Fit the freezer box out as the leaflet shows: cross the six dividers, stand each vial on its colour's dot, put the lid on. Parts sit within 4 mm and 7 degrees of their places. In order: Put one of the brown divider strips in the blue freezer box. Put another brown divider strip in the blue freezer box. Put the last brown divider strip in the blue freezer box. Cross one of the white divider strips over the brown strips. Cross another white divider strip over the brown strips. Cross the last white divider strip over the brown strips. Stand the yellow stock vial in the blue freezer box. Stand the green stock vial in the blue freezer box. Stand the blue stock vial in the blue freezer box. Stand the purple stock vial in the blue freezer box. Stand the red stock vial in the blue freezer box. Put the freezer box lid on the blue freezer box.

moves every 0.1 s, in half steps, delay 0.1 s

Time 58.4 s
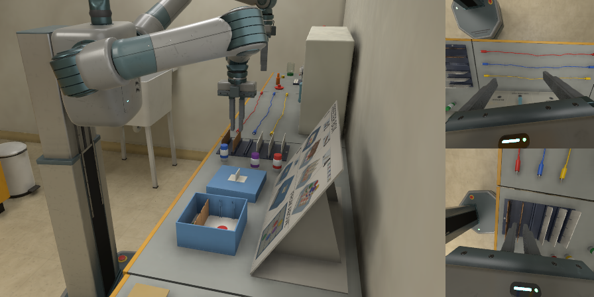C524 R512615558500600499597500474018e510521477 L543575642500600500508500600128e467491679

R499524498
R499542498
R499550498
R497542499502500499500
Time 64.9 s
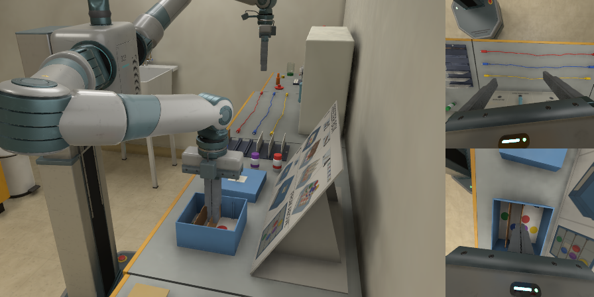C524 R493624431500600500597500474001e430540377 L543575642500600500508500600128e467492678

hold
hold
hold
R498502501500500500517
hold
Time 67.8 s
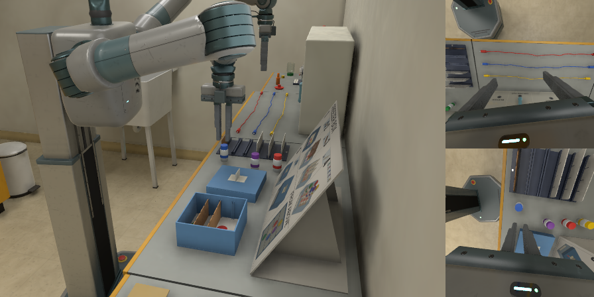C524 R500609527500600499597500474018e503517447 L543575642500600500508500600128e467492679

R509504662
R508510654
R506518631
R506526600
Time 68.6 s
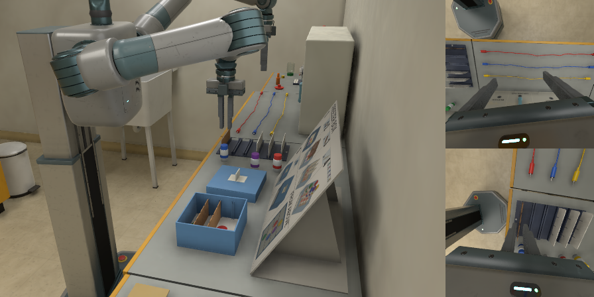C524 R502614561500600499597500474018e511522480 L543575642500600500508500600128e467491678

hold
hold
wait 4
R497498497
R496498495
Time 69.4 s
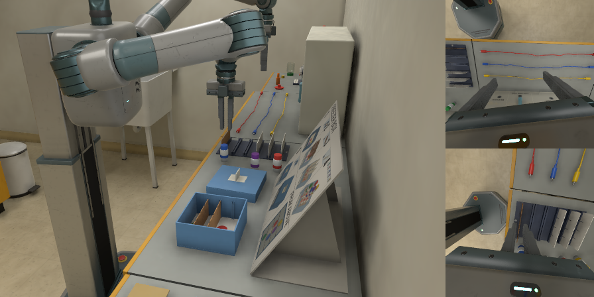C524 R502615561500600500597500474018e511522480 L543575642500600500508500600128e467492678

hold
hold
hold
hold
R497512499
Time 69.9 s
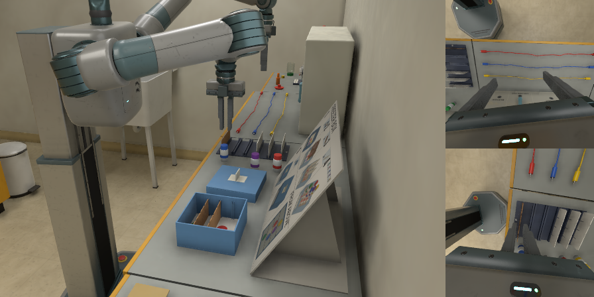C524 R502615561500600500597500474018e511522480 L543575642500600500508500600128e467492678

R497526499
R497542499
R497548497
R497542497
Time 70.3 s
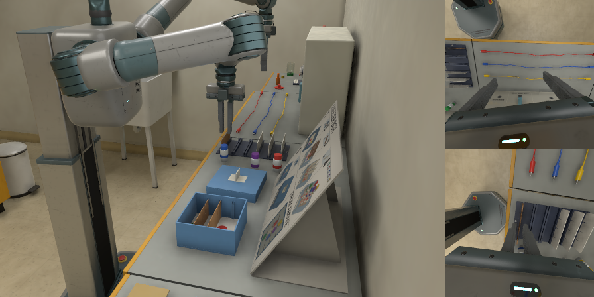C524 R502620561500600500597500474018e511526481 L543575642500600500508500600128e467492678

R499530498
hold
R497506499500500500482
hold
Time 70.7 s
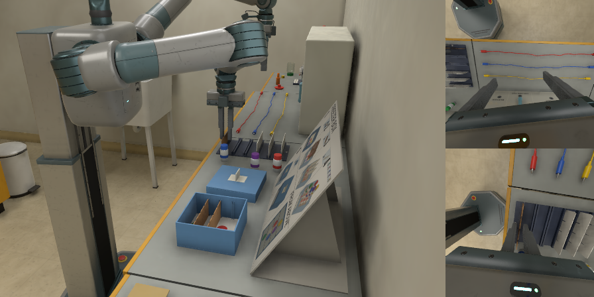C524 R502624561500600500597500474006e512529481 L543575642500600500508500600128e467492678

hold
hold
R497496499
R497484499e498486501
R497466499
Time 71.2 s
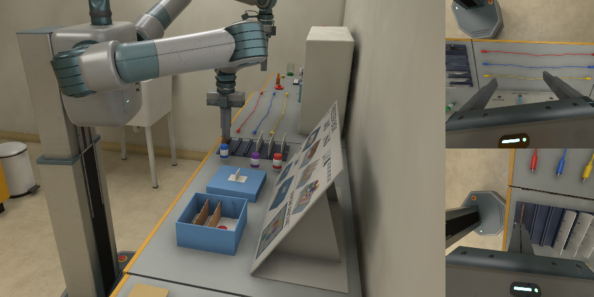C524 R502624561500600500597500474001e512528481 L543575642500600500508500600128e467492678

R497432499
R498406494
R497396480
R495404457
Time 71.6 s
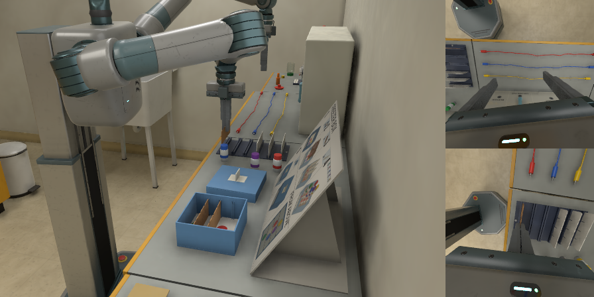C524 R502612560500600500597500474001e510520479 L543575642500600500508500600128e467491678

R496426417
R495446379
R495470349500500500500e466480351
R494484332e455490338
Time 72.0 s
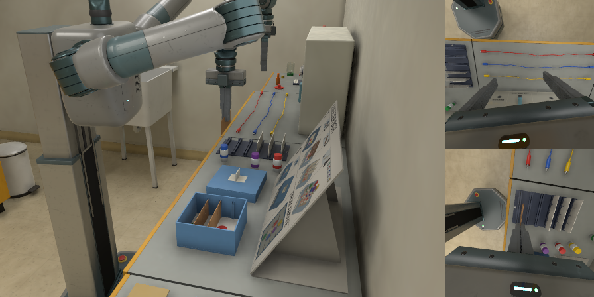C524 R502602545500600500597500474001e507514462 L543575642500600500508500600128e467491678

R494496326e444500331
R493498324e434510330
R493498324e421516331
R493498324e410520335
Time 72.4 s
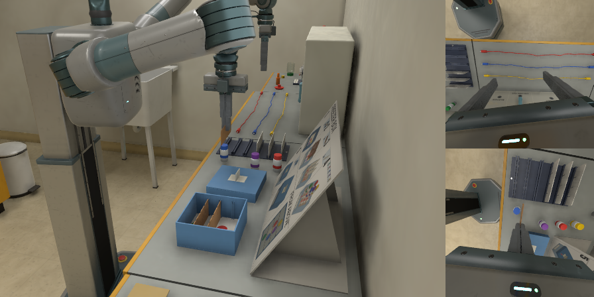C524 R502601517500600501597500474001e497514434 L543575642500600500508500600128e467492679

R493500324e396524339
R493500324e387530347
R493500324e375532356
R493498324e366534367
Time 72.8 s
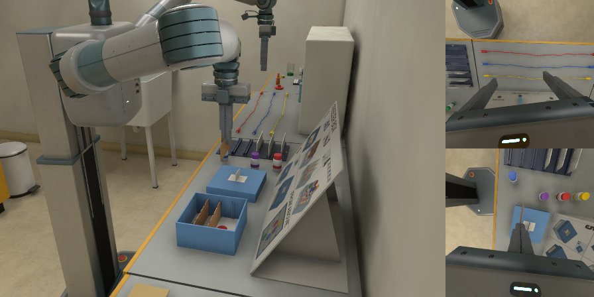C524 R501601489500600501597500474001e479518408 L543575642500600500508500600128e467492679

R493498324e360538380
R493498324e358542393
R493498324e360542410
R494500326
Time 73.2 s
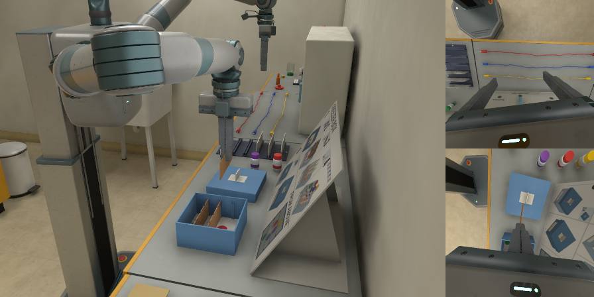C524 R501601461500600501597500474001e456525389 L543575642500600500508500600128e467492679

R495506330
R495512343
R497522372
R496528406
